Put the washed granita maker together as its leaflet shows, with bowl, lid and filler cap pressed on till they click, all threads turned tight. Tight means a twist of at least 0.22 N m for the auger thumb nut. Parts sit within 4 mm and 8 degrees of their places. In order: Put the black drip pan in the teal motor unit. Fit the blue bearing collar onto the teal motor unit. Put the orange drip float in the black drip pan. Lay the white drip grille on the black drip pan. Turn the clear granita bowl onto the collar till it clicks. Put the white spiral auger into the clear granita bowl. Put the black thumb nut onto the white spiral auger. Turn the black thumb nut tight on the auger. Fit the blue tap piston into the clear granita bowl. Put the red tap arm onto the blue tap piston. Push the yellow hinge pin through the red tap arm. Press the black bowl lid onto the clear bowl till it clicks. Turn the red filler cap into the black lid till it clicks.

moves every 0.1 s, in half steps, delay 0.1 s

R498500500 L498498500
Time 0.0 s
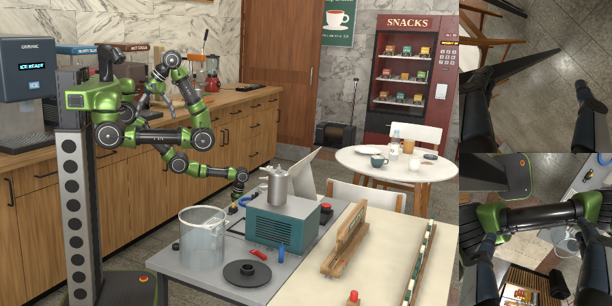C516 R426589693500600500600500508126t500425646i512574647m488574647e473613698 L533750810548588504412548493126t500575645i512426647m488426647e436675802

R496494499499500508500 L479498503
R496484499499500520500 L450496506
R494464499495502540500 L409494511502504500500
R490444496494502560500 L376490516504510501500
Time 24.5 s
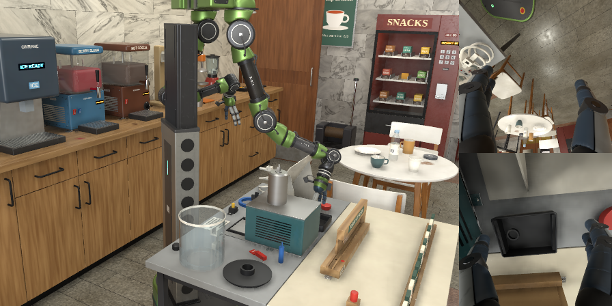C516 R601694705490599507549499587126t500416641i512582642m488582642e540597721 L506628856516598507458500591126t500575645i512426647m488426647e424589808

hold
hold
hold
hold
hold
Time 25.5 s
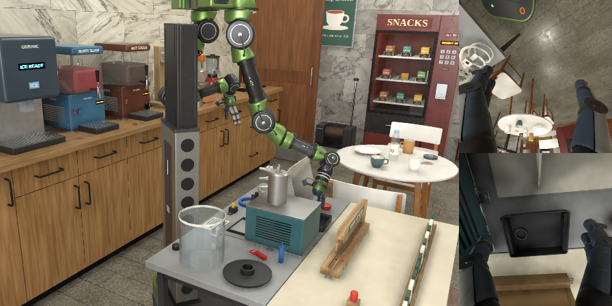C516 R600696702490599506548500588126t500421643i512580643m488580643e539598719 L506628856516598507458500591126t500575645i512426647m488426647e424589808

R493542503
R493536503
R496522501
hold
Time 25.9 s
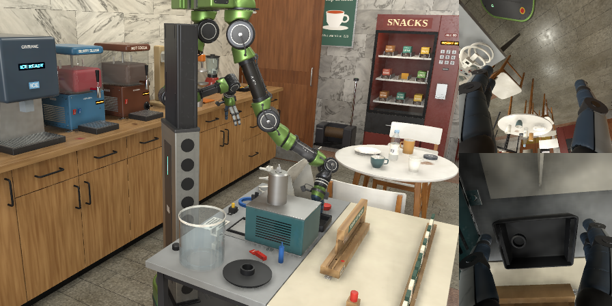C516 R599703702490599505548500588126t500418642i512580643m488580643e544596719 L506628856516598507458500591126t500575645i512426647m488426647e424589808

hold
Rt500507503i500495503m500495503
Rt500513503i500487503m500487503
Rt500508503i500494502m500494502
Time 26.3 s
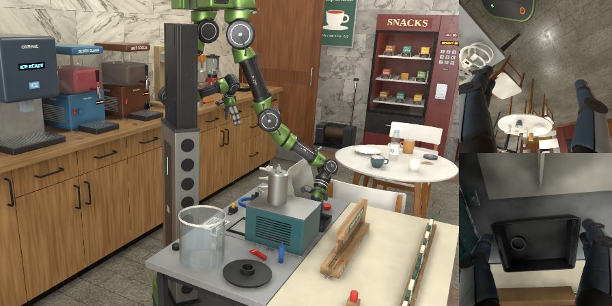C516 R599704702490599505548500588126t500421643i512578645m488578645e545595719 L506628856516598507458500591126t500575645i512426647m488426647e424589808

Rt500499500i500497501m500497501
Rt500509504i500494503m500494503
Rt500519506i500486505m500486505
Rt500529506i500480505m500479505
Ri500480505
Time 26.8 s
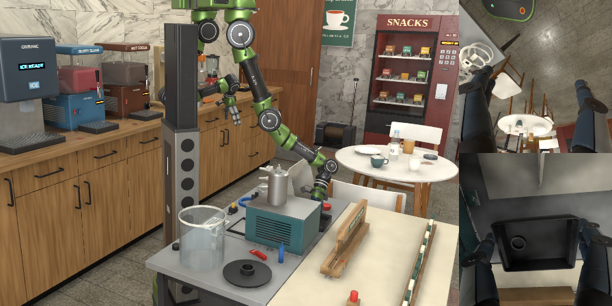C516 R599704702490599505548500588126t500427646i512572647m488572647e545595719 L506628856516598507458500591126t500575645i512426647m488426647e424589808

hold
Rm500480505
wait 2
R500470500
R500438500502500500500
R504398503508502503500
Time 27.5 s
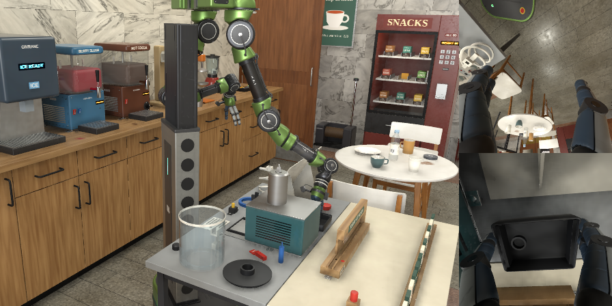C516 R599702702490599505548500588126t500428646i512572647m488572646e544596719 L506628856516598507458500591126t500575645i512426647m488426647e424589808

R503374505515502509500
R507354505521500509500
R507344505521498506500
R503338507517492493500
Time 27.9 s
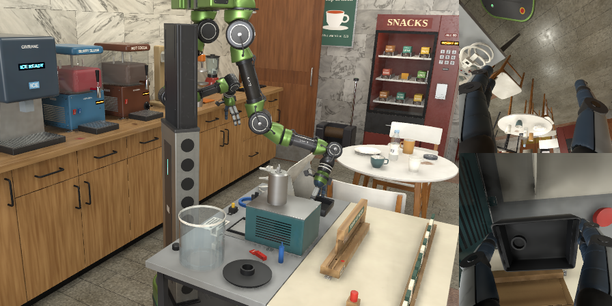C516 R600681703486598513548495587126t500428646i512572647m488572646e535599719 L506628856516598507458500591126t500575645i512426647m488426647e424589808

R496336512509484479500
R485336516502478466500
R476338522497474459500
R462344532493472458500
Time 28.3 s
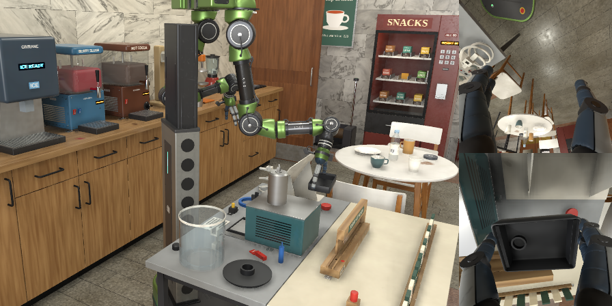C516 R600658704495598517541486590126t500428646i512572647m488572646e525601720 L506628856516598507458500591126t500575645i512426647m488426647e424589808

R450354543488470460500
R432378558483468467500
R415406571480468472500
R395440584479466478500
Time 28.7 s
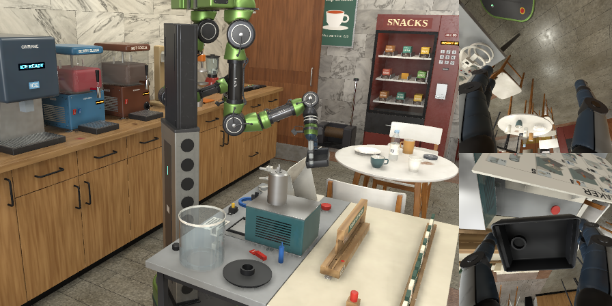C516 R594634711515598512522485596126t500428646i512572647m488572646e507602722 L506628856516598507458500591126t500575645i512426647m488426647e424589808

R380468592479462482500
R371498592482458487500
R370524588485456493500
R376550579492454501500
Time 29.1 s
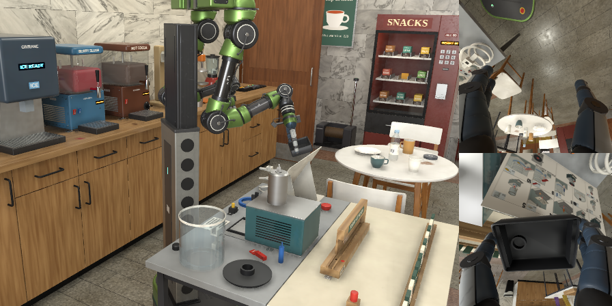C516 R573627727525597503498497600126t500428646i512572647m488572646e485598712 L505628856516598507458500591126t500575645i512426647m488426647e424589808

R385570570495454505500
R401580557496456510500
R422582544498462512500
R442570531498470512500
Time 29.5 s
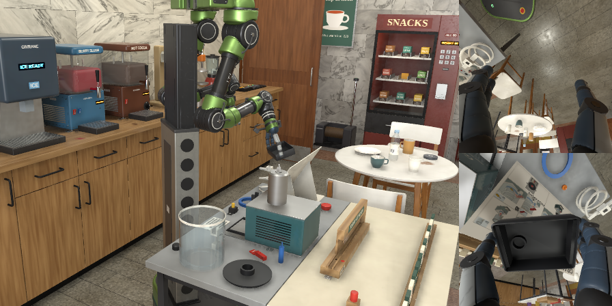C516 R555638739522598505473502596126t500428646i512572647m488572646e482591690 L505628856516598507458500591126t500575645i512426647m488426647e424589808

R460556522498480512500
R477534515499488508500
hold
R495504503
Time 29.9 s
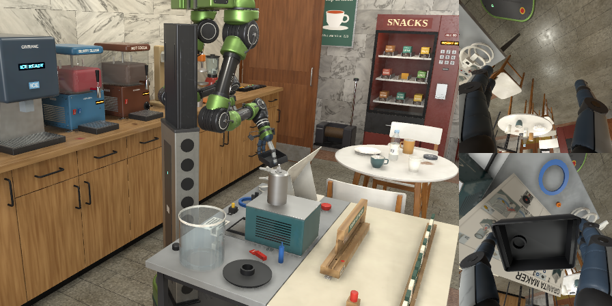C516 R548647742516599505462501593126t500428646i512572647m488572646e486590683 L506628856516598507458500591126t500575645i512426647m488426647e424589808

hold
R498500500502500500500
hold
hold
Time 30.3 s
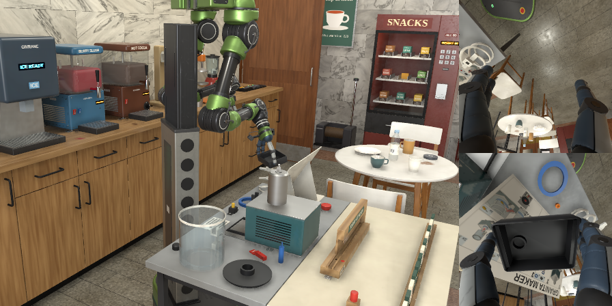C516 R548647742515599506462500592126t500428646i512572647m488572646e486590683 L505628856516598507458500591126t500575645i512426647m488426647e424589808

R500498500
B499499498
B497498491
B495495480
B492493469
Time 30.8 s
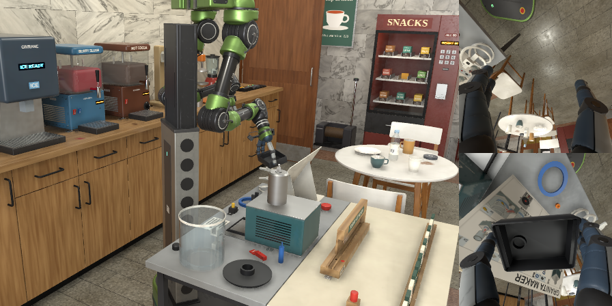C516 R548647742515599506462500593126t500428646i512572647m488572646e485590682 L506628856516598507459500591126t500575645i512426647m488426647e424589807

B488490459
L499498496 B485488450
B483486442
B481485435
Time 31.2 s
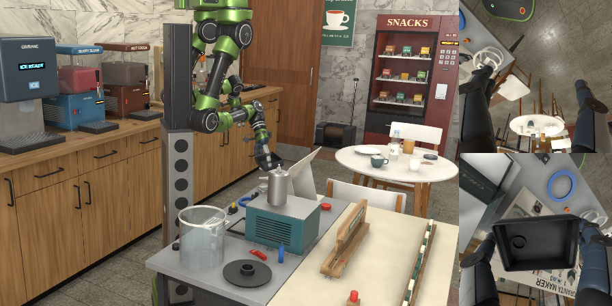C516 R543647730515599505471500596126t500428646i512572647m488572646e472590676 L513628848517598505468500595126t500575645i512426647m488426647e427589807

B479484429
B477483424
B476483420
B476482418
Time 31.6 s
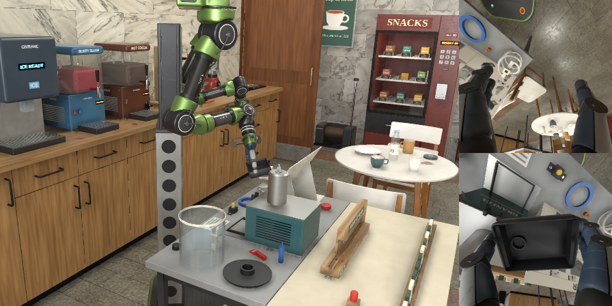C516 R527647704516599501494500600126t500428646i512572647m488572646e448590668 L524628826518598502490500599126t500575645i512426647m488426647e431589806

B476482418
B476482419
B477482421
B478483424
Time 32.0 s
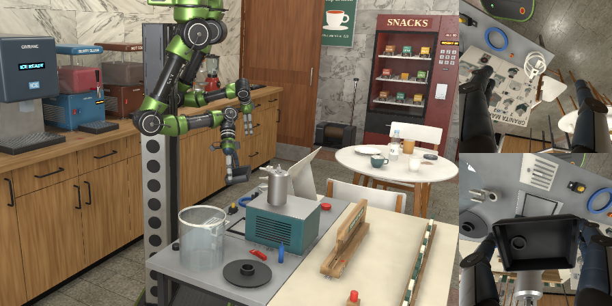C516 R503647682516599497518500598126t500428646i512572647m488572646e419590666 L529628801517598498514500599126t500575645i512426647m488426647e435589804

B479484430
Rt500525505m500479505 B481485436
B484487444
B486489452
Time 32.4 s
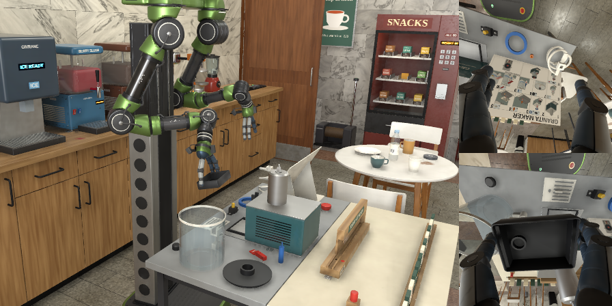C516 R479647667515599494538500593126t500428646i512572647m488572646e394590669 L530628778517598494534500594126t500575645i512426647m488426647e438589801

B489491461
B492493471
B495496482
hold
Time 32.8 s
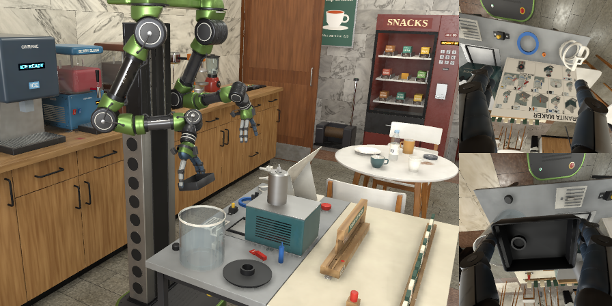C516 R464647662515599492549500587126t500428645i512572647m488572646e380590674 L527628766516598492545500589126t500575645i512426647m488426647e439589799

hold
hold
R524520512502500502500 B500500500
R547542524503500507500
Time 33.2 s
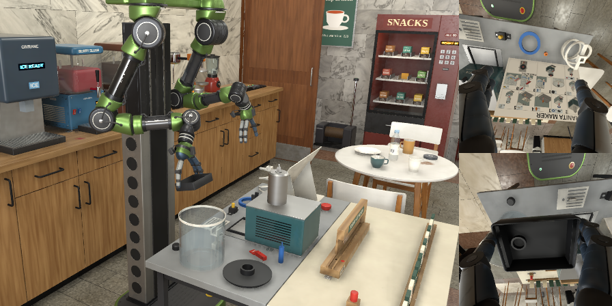C516 R463647661514599492550500587126t500428645i512572647m488572646e378590674 L528628764516598492546500589126t500575645i512426647m488426647e439589799

R575568537505500509500
R596584546506500513500
R609596552508500513500
R614598557510502514500
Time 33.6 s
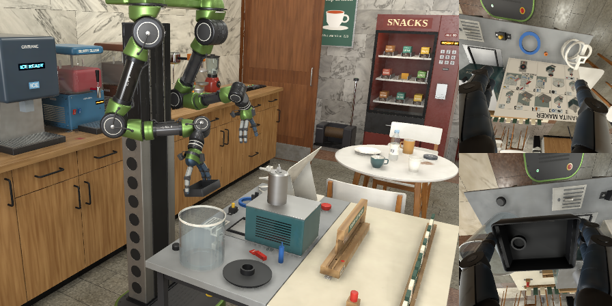C516 R473656666510599494550500587126t500428645i512572647m488572646e391596674 L527628764516598492546500589126t500575645i512426647m488426647e439589799

R614600557510500514500
R612598557510500514500
R610598557508500513500
R609596554508500513500
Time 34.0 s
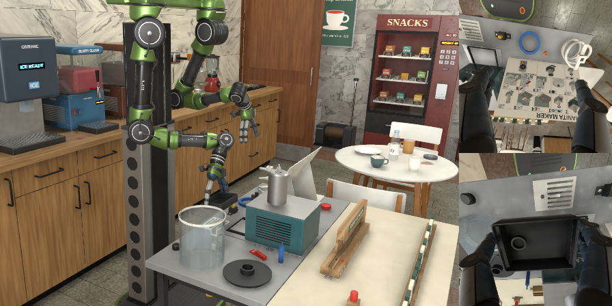C516 R492674676501600499550500587126t500428645i512572647m488572646e417601677 L528628764516598492546500589126t500575645i512426647m488426647e440589799

R601590551508502513500
R590580545508500511500
R571564536507500509500
R552548527505500507500
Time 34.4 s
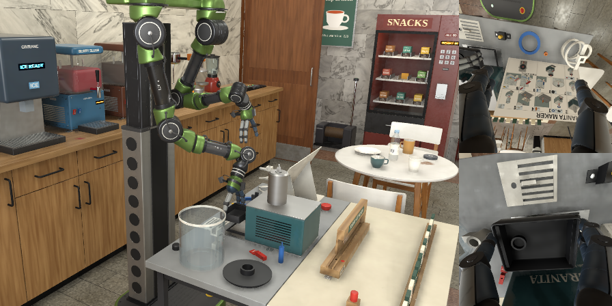C516 R509689684493600503550501586126t500428645i512572647m488572646e445599682 L528628764516598492546500589126t500575645i512426647m488426647e439589799

R530528517
hold
hold
hold
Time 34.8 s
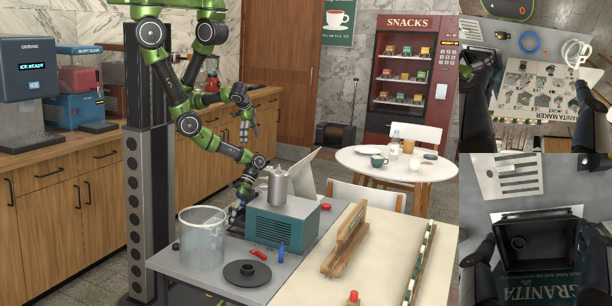C516 R517696688489599505550501586126t500428645i512572647m488572646e460594685 L528628765516598492546500589126t500575645i512426647m488426647e439589799

hold
hold
hold
hold
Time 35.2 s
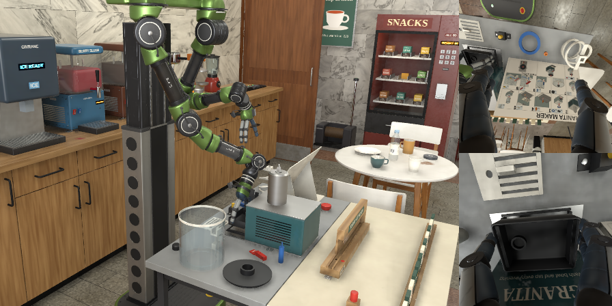C516 R517696688490599506550500586126t500428645i512572647m488572646e460594685 L528628764516598492546500589126t500575645i512426647m488426647e439589799

hold
hold
hold
R496500497
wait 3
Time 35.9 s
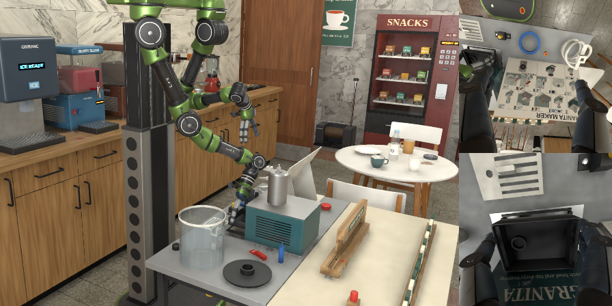C516 R516696688490599506550500586126t500428645i512572647m488572646e460595685 L528628764516598492546500589126t500575645i512426647m488426647e439589799

hold
R498502500
R498506500500500498500
R498510500498498498500
R500510500
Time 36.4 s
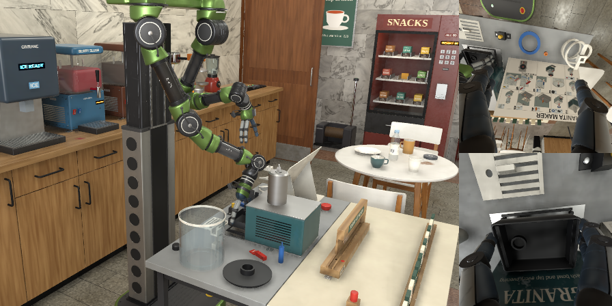C516 R516697688490599506550500586126t500428645i512572647m488572646e460594685 L528628764516598492546500589126t500575645i512426647m488426647e439589799

R500512502
R500512500
R498512500500500498500
R498512500
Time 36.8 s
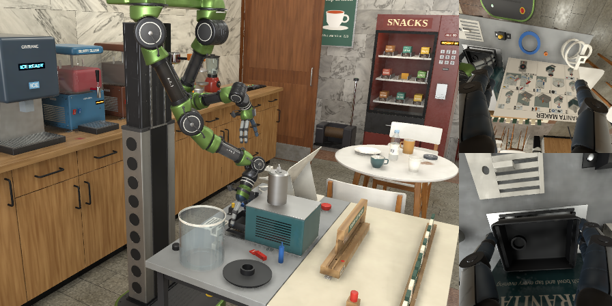C516 R517699688490599505550501587126t500428645i512572647m488572646e462594686 L528628765516598492546500589126t500575645i512426647m488426647e439589799

R498510500
R498510500
R498512500
R498516500
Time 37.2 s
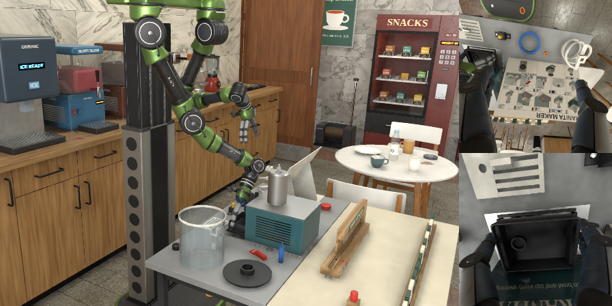C516 R517700688491599504550501587126t500428645i512572647m488572646e463593686 L528628765516598492546500589126t500575645i512426647m488426647e439589799

R498498500
R496496497502500498500
hold
hold
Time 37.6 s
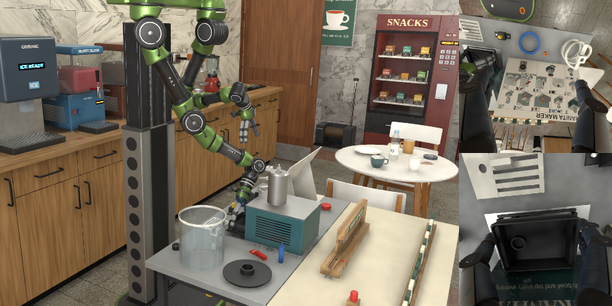C516 R517700688491599504550501587126t500428645i512572647m488572647e464592687 L528628765516598492546500589126t500575645i512426647m488426647e439589799

hold
hold
R498482502502498498500
R498468502
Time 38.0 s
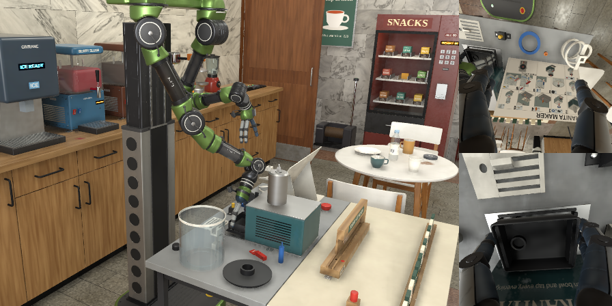C516 R517700688491599504550501587126t500428645i512572647m488572647e463593686 L528628764516598492546500589126t500575645i512426647m488426647e439589799

R498468502
hold
R498492500
hold
